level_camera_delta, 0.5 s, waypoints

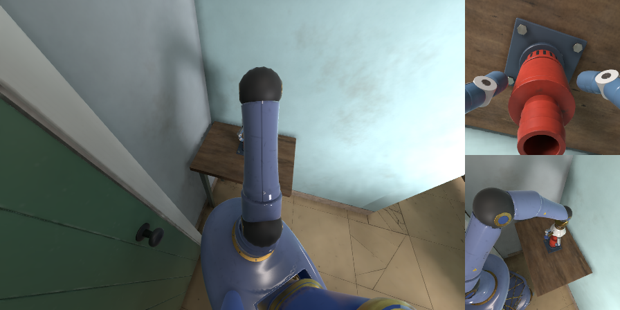R 89 629 593, 0 100 1, -87 0 49, 72, tips 0 -44 146, 38 22 146, -38 22 146. Base. Camera 1546, 0 81 59, 100 0 0

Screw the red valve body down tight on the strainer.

R500504499500372500499t500500500i500500500m500500500
